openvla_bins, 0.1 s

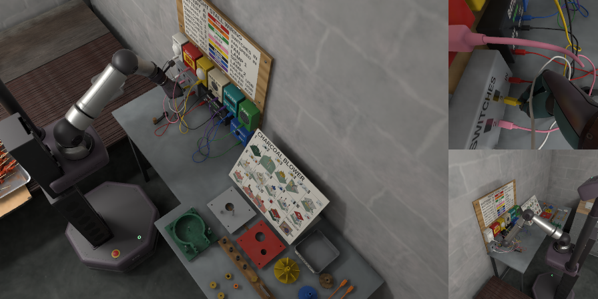R -211 -309 2008, 38 -10 92, 48 87 -10, 0, tips 8 43 123, 17 47 124, 6 45 63, -10 43 56, -22 41 51. Base. Camera 1634, 1 -50 -87

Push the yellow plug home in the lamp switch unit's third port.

129 128 128 128 128 128 1 128 129 128 128 128 128 128 128 128 128 128 128 128 128 128 128 128 128
